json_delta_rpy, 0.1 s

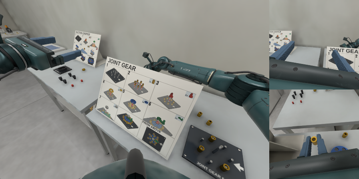R 641 7 964, 34 74 -58, 91 -42 1, 17. L 482 256 1191, 92 -38 -7, -38 -88 -27, 110. Base. Camera 115 1 1295, 77 0 -64, 1 -100 0

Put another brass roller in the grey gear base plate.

{"right": {"position": {"x": -12.2, "y": -13.2, "z": 13.0}, "rotation": {"roll": 0.0, "pitch": 0.0, "yaw": 1.4}, "grip": 0.00}}
